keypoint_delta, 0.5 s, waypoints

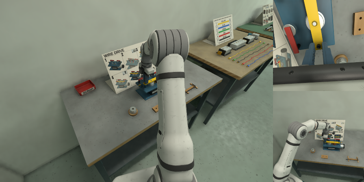R 62 555 687, 0 100 0, 49 0 -87, 16. Base. Camera 696, 0 69 73, 100 0 0

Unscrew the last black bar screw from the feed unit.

R499500500541501497460501504
